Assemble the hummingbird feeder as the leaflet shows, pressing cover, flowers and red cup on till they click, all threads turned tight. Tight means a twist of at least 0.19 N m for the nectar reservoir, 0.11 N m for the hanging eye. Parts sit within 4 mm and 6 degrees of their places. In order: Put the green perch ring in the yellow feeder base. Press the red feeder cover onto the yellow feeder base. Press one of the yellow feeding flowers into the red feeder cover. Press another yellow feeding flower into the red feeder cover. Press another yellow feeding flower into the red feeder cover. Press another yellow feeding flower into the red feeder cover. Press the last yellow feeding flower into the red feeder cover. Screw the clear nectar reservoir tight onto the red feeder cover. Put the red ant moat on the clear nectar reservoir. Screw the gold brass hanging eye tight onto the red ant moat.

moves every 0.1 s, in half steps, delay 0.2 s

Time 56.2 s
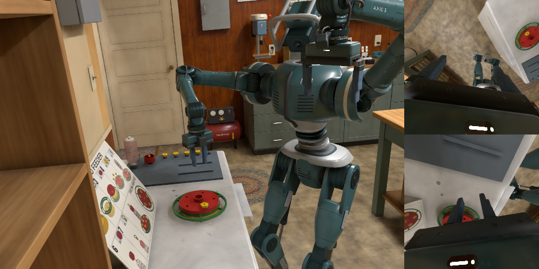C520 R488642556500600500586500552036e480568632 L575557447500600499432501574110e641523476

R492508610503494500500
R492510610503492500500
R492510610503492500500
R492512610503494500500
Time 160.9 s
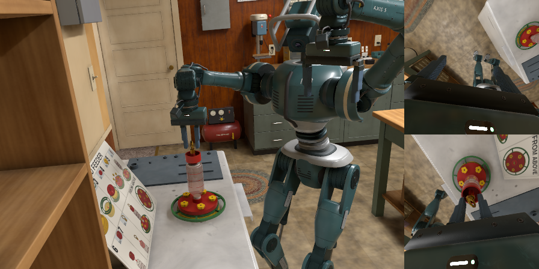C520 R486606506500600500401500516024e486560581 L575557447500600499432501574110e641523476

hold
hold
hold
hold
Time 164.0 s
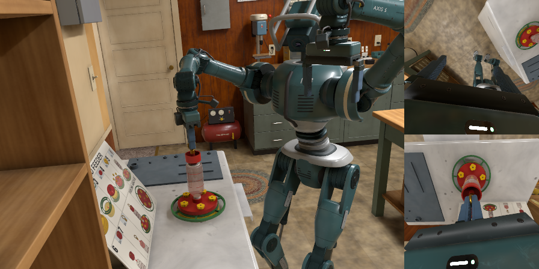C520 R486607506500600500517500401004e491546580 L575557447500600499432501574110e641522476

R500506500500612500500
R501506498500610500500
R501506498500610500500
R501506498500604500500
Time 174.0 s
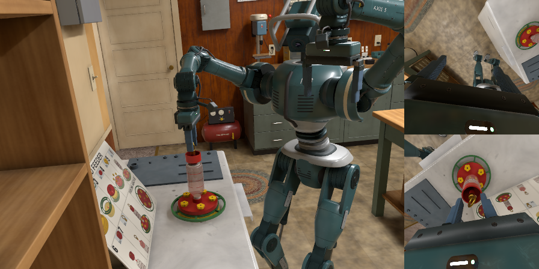C520 R486607506500600500489500401040e492545581 L575557447500600499432501574110e641523476

R500500500499394502500
R500500500500394500500e496510499
R500502500502396501500
R500500500500396500500
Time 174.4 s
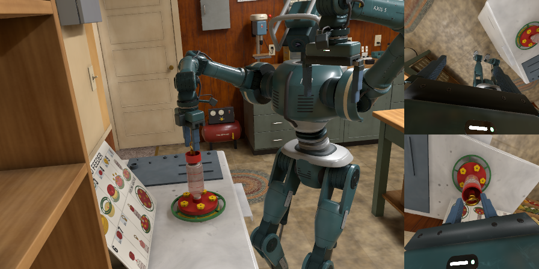C520 R486607506500600500571500430040e490549581 L575557447500600499432501574110e641523476

R500500500500394500500
R500500500500402500500
R500500500500438500500
R500500500
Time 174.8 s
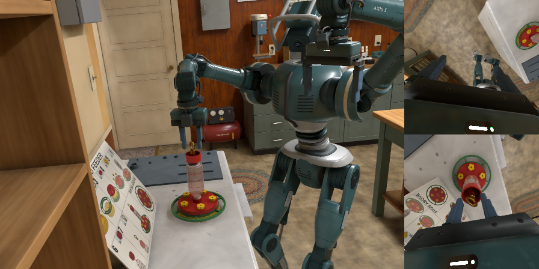C520 R486607506500600500600500492040e489552581 L575557447500600499432501574110e641523476

hold
R500500500500500500500
hold
R500500500500500500460
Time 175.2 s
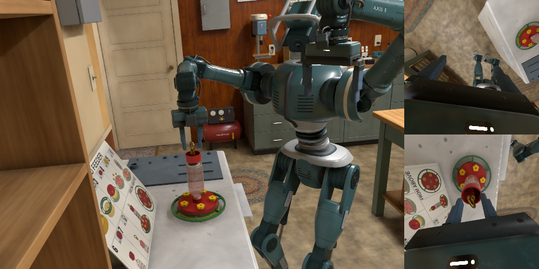C520 R486607506500600500598500519040e488553581 L575557447500600499432501574110e641523476

hold
hold
hold
hold
hold
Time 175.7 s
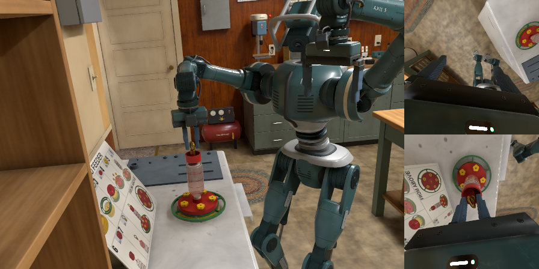C520 R486607506500600500598500519018e488553581 L575557447500600499432501574110e641523476

hold
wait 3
R500512500
R500520500500506500500
R500522500500534500500
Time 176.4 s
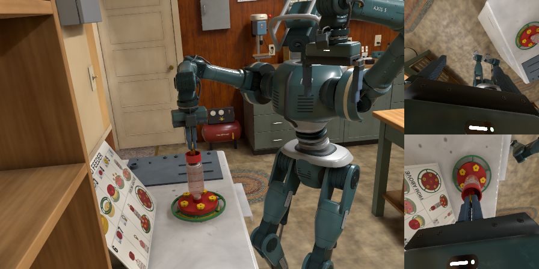C520 R486607506500600500598500519005e488553581 L575557447500600499432501574110e641523476

R500522500501566498500e503494500
R501522498501580498500
R501522498500582500500
R500522500500576500500
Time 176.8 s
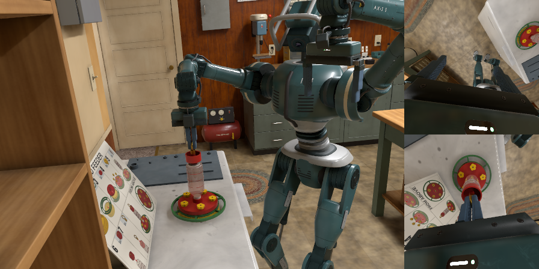C520 R486607506500600500598500479005e489551581 L575557447500600499432501574110e641523476

R498522499501568498500
R500522497501556498500
R500522500500544500500
R499522502500532500500
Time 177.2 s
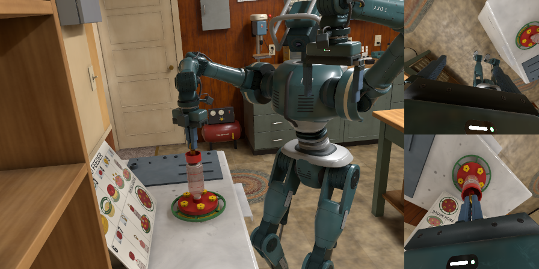C520 R486607506500600500578500438005e490550581 L575557447500600499432501574110e641523476

R499522502501522498500
R498522499501514498500
hold
hold
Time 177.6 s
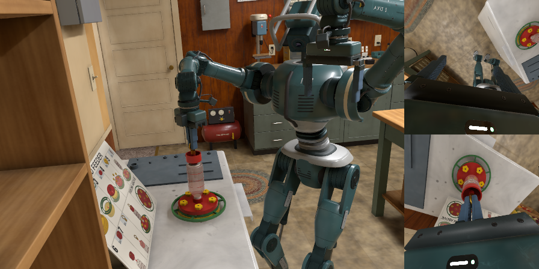C520 R487607506500600500565500424005e490549581 L575557447500600499432501574110e641523476

hold
hold
R499528502
R499534502500502500500
R498536499501510498500
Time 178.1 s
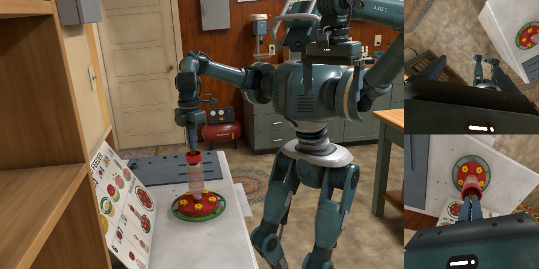C520 R487607506500600500563500422005e490549581 L575557447500600499432501574110e641523476

R498536499501518498500
R500536500501520498500
R499536502501518498500
R497536500501514498500
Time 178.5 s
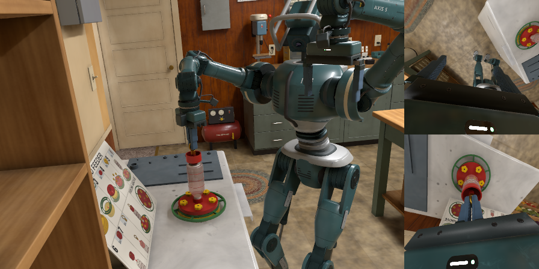C520 R487607505499600499556499417005e490549581 L575557448500600499432501574110e641523476

R497536500503510497500
R499536502503508497500
R499536502
hold
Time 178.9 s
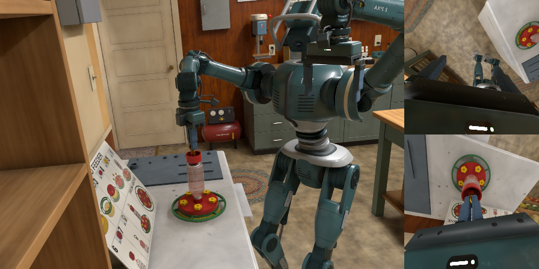C520 R487607505499600499551499414005e490548581 L575557448500600499432501574110e641523476

hold
R499526502
R499518502
R499510502
